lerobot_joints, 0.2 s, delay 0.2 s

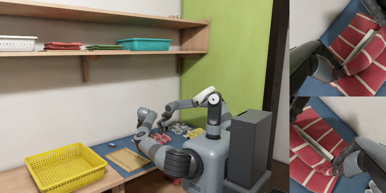R joints -66 147 49 67 -53 49 -171, 638 -315 59, -20 2 -98, 98 -3 -20, 0, tips 15 38 125, 24 51 125, 6 51 125, -13 48 121. L joints 88 6 -56 49 63 -76 33, 673 -149 57, -20 4 -98, -88 43 19, 0, tips 17 -37 124, 24 -52 125, 6 -50 126, -13 -48 121. Torso joints 465. Base. Camera -389 834 663, 72 -67 -20, -69 -73 -2
{"right_j1.pos": -65.7, "right_j2.pos": 147.1, "right_j3.pos": 49.4, "right_j4.pos": 67.5, "right_j5.pos": -52.8, "right_j6.pos": 49.3, "right_j7.pos": -171.5, "right_grip.pos": 0, "right_thumb_x.pos": 15.5, "right_thumb_y.pos": 38.3, "right_thumb_z.pos": 124.9, "right_index_x.pos": 23.8, "right_index_y.pos": 50.6, "right_index_z.pos": 125.0, "right_middle_x.pos": 5.6, "right_middle_y.pos": 50.7, "right_middle_z.pos": 125.3, "right_ring_x.pos": -12.7, "right_ring_y.pos": 47.9, "right_ring_z.pos": 120.6, "left_j1.pos": 87.7, "left_j2.pos": 5.9, "left_j3.pos": -56.3, "left_j4.pos": 49.3, "left_j5.pos": 62.9, "left_j6.pos": -75.9, "left_j7.pos": 33.3, "left_grip.pos": 0, "left_thumb_x.pos": 16.8, "left_thumb_y.pos": -37.5, "left_thumb_z.pos": 124.2, "left_index_x.pos": 23.9, "left_index_y.pos": -51.6, "left_index_z.pos": 125.3, "left_middle_x.pos": 5.6, "left_middle_y.pos": -49.6, "left_middle_z.pos": 125.7, "left_ring_x.pos": -12.6, "left_ring_y.pos": -48.0, "left_ring_z.pos": 121.2, "t1.pos": 464.6, "forward.pos": 0.0, "left.pos": 0.0, "turn_left.pos": 0.0}

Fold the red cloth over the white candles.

{"right_j1.pos": -65.3, "right_j2.pos": 146.5, "right_j3.pos": 49.2, "right_j4.pos": 68.5, "right_j5.pos": -53.4, "right_j6.pos": 47.9, "right_j7.pos": -170.7, "right_grip.pos": 0, "right_thumb_x.pos": 17.9, "right_thumb_y.pos": 56.4, "right_thumb_z.pos": 119.1, "right_index_x.pos": 22.9, "right_index_y.pos": 40.6, "right_index_z.pos": 121.2, "right_middle_x.pos": 5.6, "right_middle_y.pos": 45.7, "right_middle_z.pos": 122.8, "right_ring_x.pos": -12.6, "right_ring_y.pos": 48.1, "right_ring_z.pos": 120.9, "left_j1.pos": 87.3, "left_j2.pos": 6.2, "left_j3.pos": -56.5, "left_j4.pos": 50.5, "left_j5.pos": 62.0, "left_j6.pos": -75.5, "left_j7.pos": 34.6, "left_grip.pos": 0, "left_thumb_x.pos": 18.1, "left_thumb_y.pos": -53.5, "left_thumb_z.pos": 118.5, "left_index_x.pos": 22.9, "left_index_y.pos": -41.3, "left_index_z.pos": 121.4, "left_middle_x.pos": 5.6, "left_middle_y.pos": -42.8, "left_middle_z.pos": 122.1, "left_ring_x.pos": -13.1, "left_ring_y.pos": -47.9, "left_ring_z.pos": 121.2, "t1.pos": 464.6, "forward.pos": 0.0, "left.pos": 0.0, "turn_left.pos": 0.0}
